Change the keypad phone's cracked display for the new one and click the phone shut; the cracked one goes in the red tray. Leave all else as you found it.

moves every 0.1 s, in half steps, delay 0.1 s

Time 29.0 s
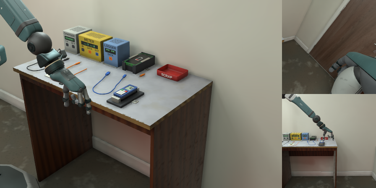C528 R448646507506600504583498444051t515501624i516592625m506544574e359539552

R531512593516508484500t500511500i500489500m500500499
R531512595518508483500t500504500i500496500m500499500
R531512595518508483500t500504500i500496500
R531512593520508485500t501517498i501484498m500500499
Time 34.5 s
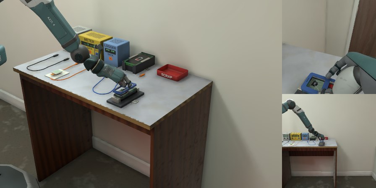C528 R482666588537580547579500438017t514526624i516571625m506545562e382557579

R500496500
hold
hold
R506500511500498500500
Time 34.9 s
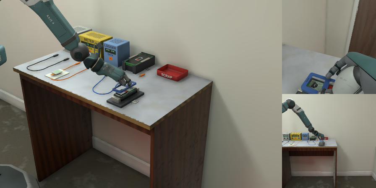C528 R482665588537580547579500438017t515526624i516571625m506545562e382557579

R514500526500496500500t505536484i505463484
R525500547500492500500t503529489i503470489
R533500564500490500500t503525491i503474491
R541500579500488500500t503522493i504477493
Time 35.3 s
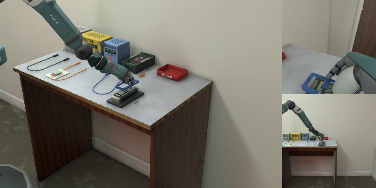C528 R486665598535580549582500443017t515526624i514571625m506545562e384560583

R546498589500486500500t502520494i504479494
R547500591500486500500t502518495i503481495
R544506587500488500500t502517495i502482495
R538530574500490498500t501516496i501483496
